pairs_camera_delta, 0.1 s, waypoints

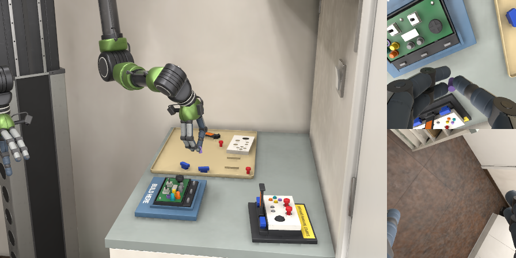R -493 95 1371, 36 92 -16, 52 -34 -78, 126, tips 0 -75 146, 12 74 147, -12 74 147. L 11 51 1539, 15 95 27, 61 -31 73, 3, tips 0 10 145, 12 -10 147, -12 -10 146. Base. Camera 1534, 0 -95 -32

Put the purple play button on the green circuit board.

R: position x=+1 y=+0 z=+0 index index_x=+0 index_y=+0 index_z=+0 middle middle_x=+0 middle_y=+0 middle_z=+0 | L: position x=-69 y=+55 z=-59 rotation rx=-0.1 ry=-0.2 rz=+0.4 grip=-3 thumb thumb_x=+0 thumb_y=-2 thumb_z=-1 index index_x=+0 index_y=+0 index_z=+0 middle middle_x=+0 middle_y=+5 middle_z=-2 | base forward=+1 left=+0 turn_left=+0.0
